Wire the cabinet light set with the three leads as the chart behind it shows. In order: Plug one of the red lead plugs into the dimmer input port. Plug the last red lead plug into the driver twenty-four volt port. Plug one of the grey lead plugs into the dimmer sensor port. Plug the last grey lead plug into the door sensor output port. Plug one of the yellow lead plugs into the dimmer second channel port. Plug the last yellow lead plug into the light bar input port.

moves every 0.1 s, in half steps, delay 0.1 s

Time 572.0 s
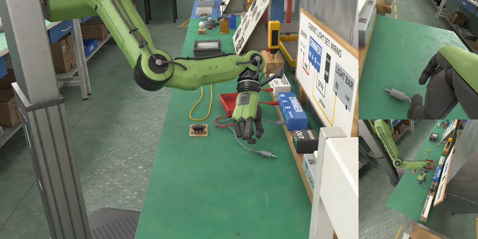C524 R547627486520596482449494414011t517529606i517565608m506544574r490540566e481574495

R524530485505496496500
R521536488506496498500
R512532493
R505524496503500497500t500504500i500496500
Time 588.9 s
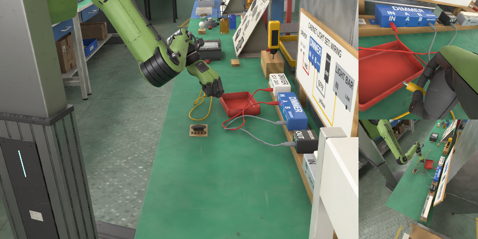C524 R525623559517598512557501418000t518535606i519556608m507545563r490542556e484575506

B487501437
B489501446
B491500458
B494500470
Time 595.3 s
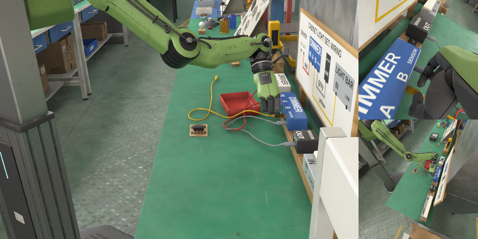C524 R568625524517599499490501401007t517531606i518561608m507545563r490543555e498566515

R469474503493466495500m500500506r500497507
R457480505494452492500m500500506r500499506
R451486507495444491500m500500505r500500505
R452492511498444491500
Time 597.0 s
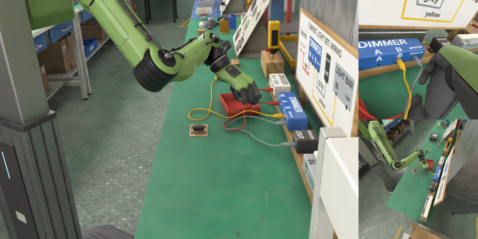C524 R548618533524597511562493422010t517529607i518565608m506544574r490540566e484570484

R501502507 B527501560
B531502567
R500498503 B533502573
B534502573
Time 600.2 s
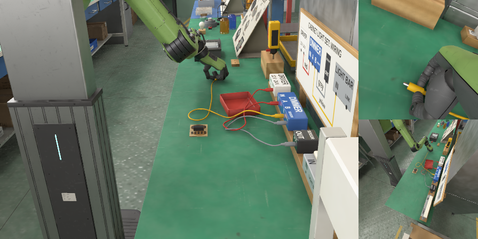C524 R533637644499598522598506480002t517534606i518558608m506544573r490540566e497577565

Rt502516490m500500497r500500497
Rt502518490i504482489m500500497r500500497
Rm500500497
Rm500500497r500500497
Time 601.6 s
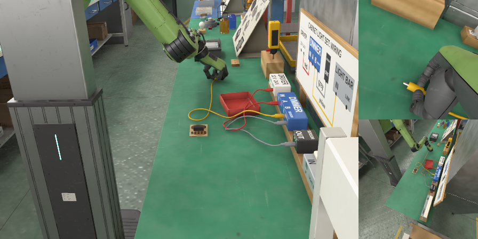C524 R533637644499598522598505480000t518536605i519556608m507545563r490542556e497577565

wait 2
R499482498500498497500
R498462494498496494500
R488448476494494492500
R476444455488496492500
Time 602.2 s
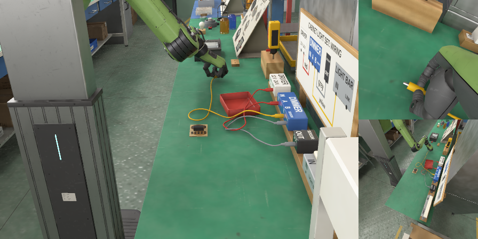C524 R533633643501598521598503481000t518536606i519556608m507545563r490542556e499576564

R462452435484500493500
R456466425481504495500
R457478424480508498500
R459486430482508500500
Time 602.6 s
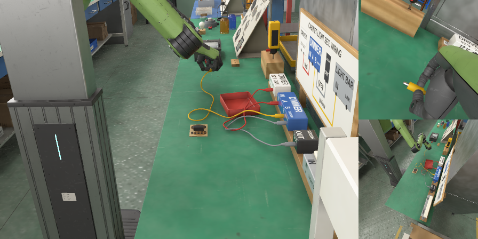C524 R526623630506599510598496482000t518536606i519556608m507545563r490542556e502571555

R466492440483506501500
R472494451487506500500
R478496464491506502500
R484498474493504501500
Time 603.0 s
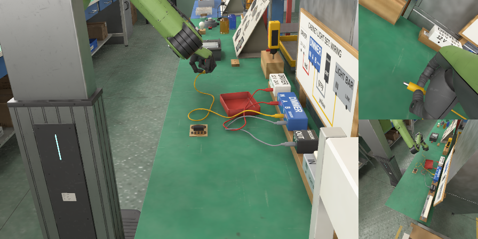C524 R519620616506600499597494477000t518536606i519556608m507545563r490542556e502570549

R493500488t501517490i504482487m500500499r500501500
R497500497
R500500500
hold
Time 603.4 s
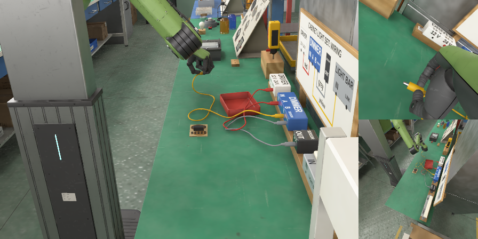C524 R517620613505600496597494476000t518536606i519556608m507545563r490543556e501569547

hold
B500500495
B500500487
B500500477
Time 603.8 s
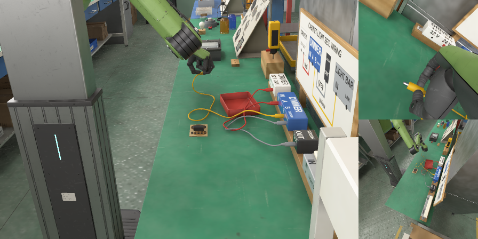C524 R517620612505600496597494475000t518536606i519556608m507545562r490543556e501569547

R500500497 B500500467
B500500458
B500500450
B501500443
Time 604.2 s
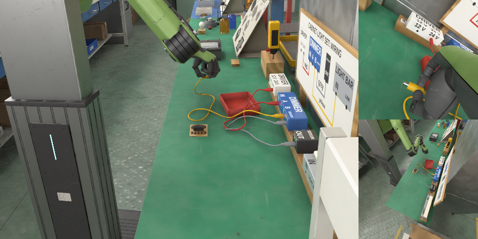C524 R522620599505600495593494465000t518536606i519556608m507545562r490543556e500569538

B501500437
B500500431
R499500498 B500500426
B501500423
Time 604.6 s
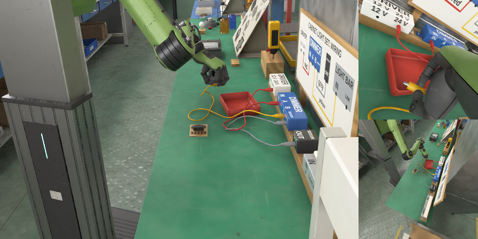C524 R528620575504600494585494447000t518536606i519556608m507545562r490543556e494569520

B501500420
B500500419
B500500418
B501500420
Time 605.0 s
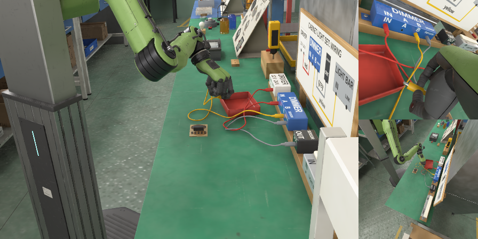C524 R528620545502600494570494429000t518536606i519556608m507545562r490543556e482569500

B501500421
B500500425
B500500429
B500500434
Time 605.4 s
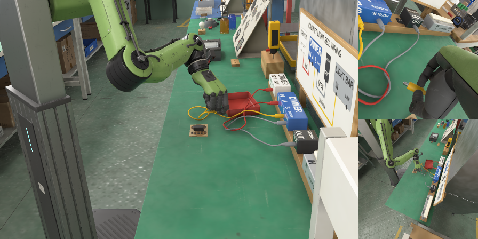C524 R522620517501600493551494414000t518536606i519556608m507545562r490543556e466569484

B501500441
B501500449
B500500457
Rt501517490i504482486 B500500465
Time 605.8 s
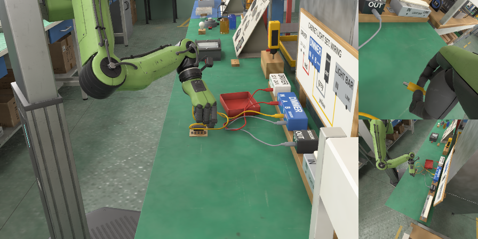C524 R513620498500600493536494407000t518536606i519556608m507545562r490543556e452569474

R500498500 B500500474
B500500483
R503500503
hold
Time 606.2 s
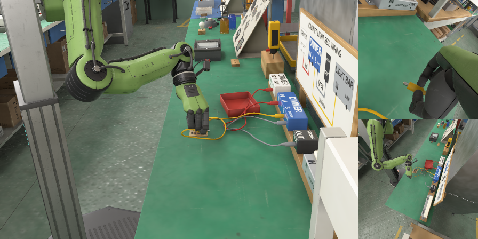C524 R508620490499600493529494405000t518536606i519556608m507545562r490543556e444569470

hold
hold
hold
R516500484496502498500
R533500467492506496500
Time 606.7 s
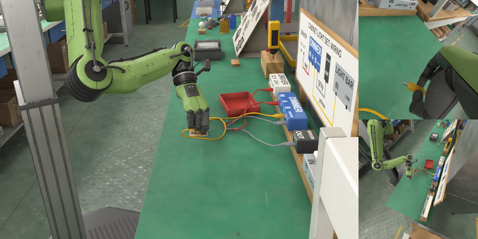C524 R508620491499600494529494405000t518536606i519556608m507545562r490543556e444570470

R553500448489512493500
R567498431487514490500
R574498420485516489500
R574496414487518487500
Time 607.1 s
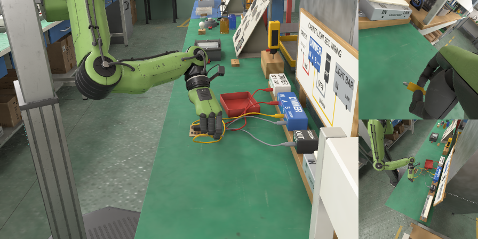C524 R519620480503599486522485404000t518536606i519556608m507545562r490543556e451567469

R573500413488520486500
R571504410493520485500
R568512412497520484500
R561516418500520484500
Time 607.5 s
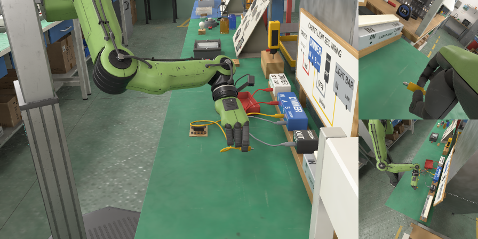C524 R535621461509597477506477403000t518536606i519556608m507545562r490543556e462565470

R554522437505514488500
R548526457508510491500
R536524478508506494500
R525518492507502496500
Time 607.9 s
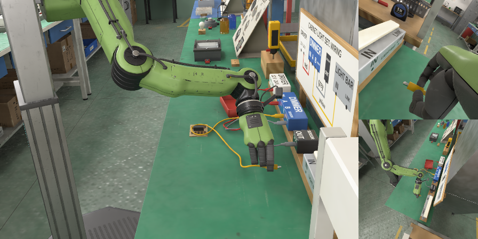C524 R548626447514597479493480402000t518536606i519556608m507545562r490543556e471565475

R513510500
hold
hold
hold
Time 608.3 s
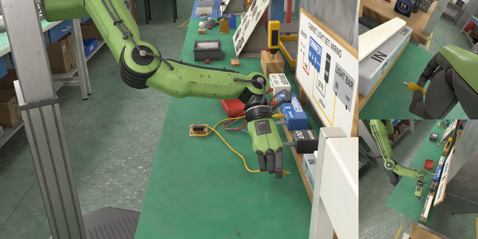C524 R552628446515597483491484402000t518536606i519556608m507545562r490543556e474565478

R500500500
R507500499502498499500
R522498498503498497500
R530498498505500496500
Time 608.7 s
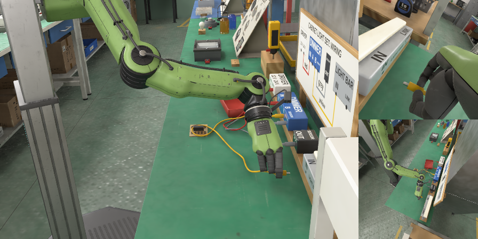C524 R552628446516597483492484402000t518536606i519556608m507545562r490543556e474565478

R531498500505500496500
R526498499503498497500t500517491i504481485
R517498499503498497500
R510498499502500499500
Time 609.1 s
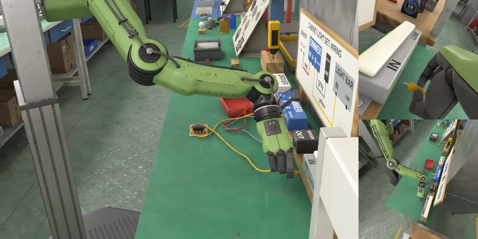C524 R558628446518597487492488401000t518536606i519556608m507545562r490543556e479565480

R507498499
R508500501503500500500
R507500499
R507500499
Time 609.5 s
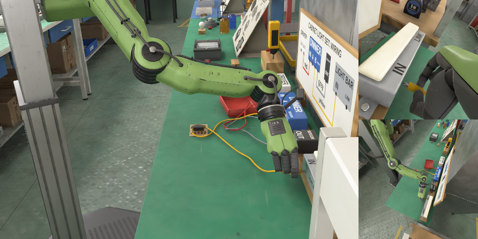C524 R560628446519598488492489401000t517536606i519556608m507545562r490543556e481564482

R507498499502500499500
R506498501
R507498502
hold
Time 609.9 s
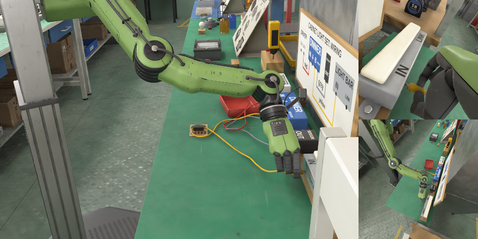C524 R561628445519598489492490401000t516536606i519556608m507545562r490543556e483564483

hold
hold
R511500504503500500500
R519500505504500499500
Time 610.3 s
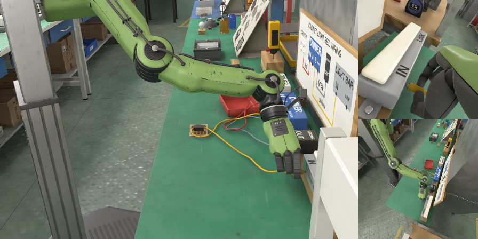C524 R562628445519598489492491401000t516536606i519556608m507545562r490543556e483564483

R525498505504498499500t503516491
R528498505504498499500
R524496506504498499500
R515498506
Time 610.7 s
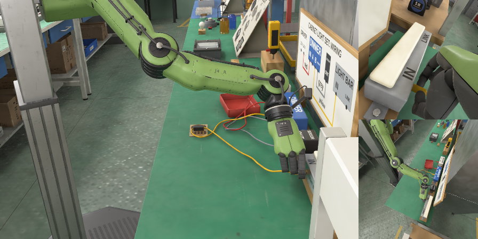C524 R564628445518598492491494401000t514536605i519556608m507545562r490543556e486563485

Rt506517489i504482487
hold
hold
R503498503497498500500
R493498501494498499500
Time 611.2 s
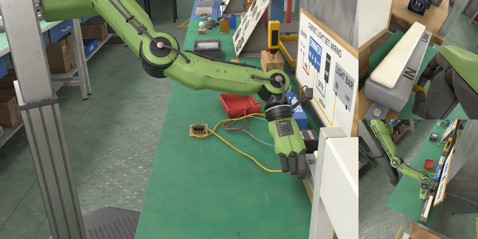C524 R564628445518598493491494401000t514536605i518557608m507545562r490543556e487562486

R493498501
R498498501
R510498499503500500500
R517498499504500499500t502513492i503486491
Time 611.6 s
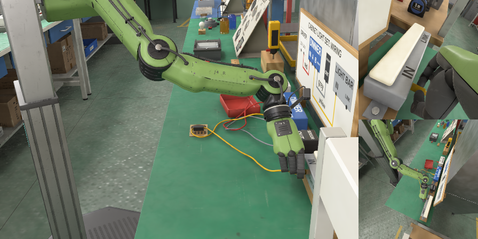C524 R564628446519598491493492401000t516536605i519556608m507545562r490543556e485563484

R510498499502500499500t501505498i501495498
R500496500497500500500t501500500i500501500
R496492501497500503500t502498500i500502500
R493488501498502504500t501497500i499503499
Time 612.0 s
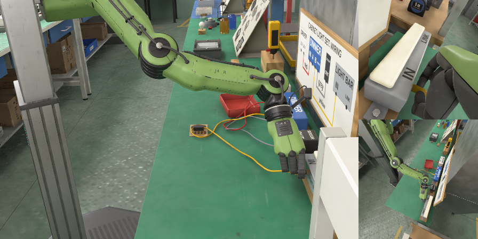C524 R564628445519598491492493401000t515535606i518557608m507545562r490543556e486563484

R490480501497504505500t501495500i500504499
R483470501495506507500t500495501i499507500m500499505r500498504
R466452500488510507500t501497501m500499506r500499505
R449436498480510507500m500500506r500499505
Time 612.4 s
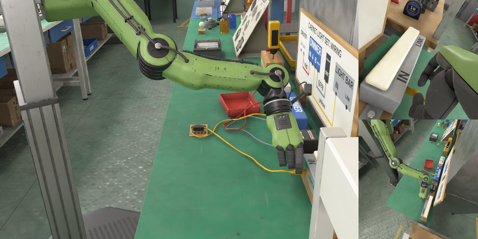C524 R562624446515598488490489401008t516531606i518562608m507544563r490543556e485562483

R429430502474506503500i500501500m500500506r500499506
R416432508470502502500m500500506
R415442514472498500500r500499504
R422454516476496499500
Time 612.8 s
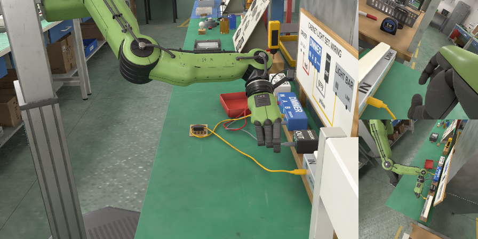C524 R548610445512594469485471405010t517529606i518565608m507544572r490541564e473560471

R432468515480496501500
R443476513486496502500
R459482511490496501500
R471488509493496501500
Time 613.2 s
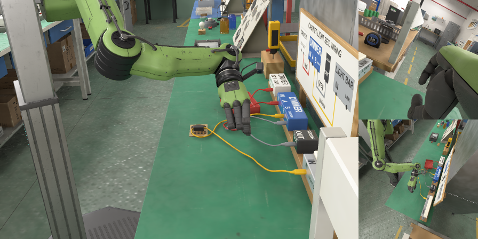C524 R533601448514589456489457410010t517529606i518565608m507544574r490541566e464553461

R485494504
hold
hold
hold
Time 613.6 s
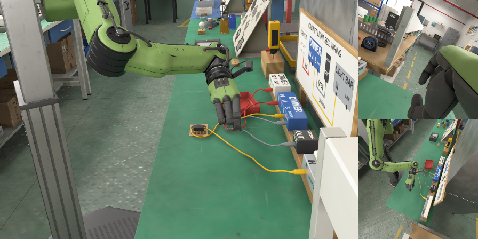C524 R529600449515587453490454412010t517529606i518565608m507544574r490541566e462551459

R498500501
hold
hold
hold
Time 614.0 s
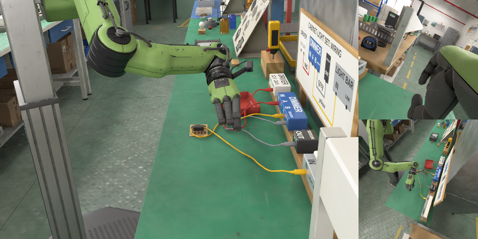C524 R529600449514587453490454412010t517529606i518565608m507544574r490541566e462551459

hold
hold
hold
hold
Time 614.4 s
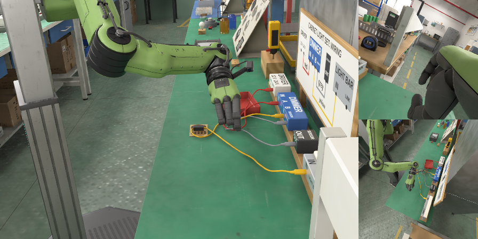C524 R529600449514587453490454412010t517529606i518565608m507544574r490541566e462551459

done
